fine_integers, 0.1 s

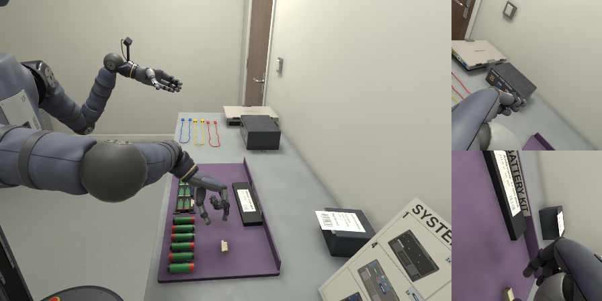R 580 -149 71, 8 -58 -81, 99 13 0, 19, tips 15 23 124, 15 70 125, 6 44 73, -10 40 65, -21 39 59. L 482 340 327, 60 -69 -41, -73 -68 7, 96, tips 15 12 123, 21 -106 124, 4 -106 125, -13 -107 122, -28 -104 102. Camera 459 -713 566, 22 87 -44, 97 -22 4
58013,-14925,7127,17284,19621,-5590,1873,1499,2332,12397,1480,7039,12533,636,4370,7334,-983,4049,6547,-2133,3910,5922,48231,34007,32723,21241,-8589,13264,9600,1502,1197,12309,2111,-10565,12424,398,-10619,12530,-1256,-10690,12154,-2814,-10437,10222

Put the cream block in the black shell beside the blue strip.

58772,-17727,6877,17971,18699,-6229,1982,1485,2252,12410,1449,7060,12536,632,4405,7386,-990,4074,6577,-2087,3910,5948,48201,34045,32704,21240,-8587,13267,9600,1500,1195,12309,2111,-10563,12425,398,-10616,12531,-1257,-10691,12154,-2814,-10436,10223
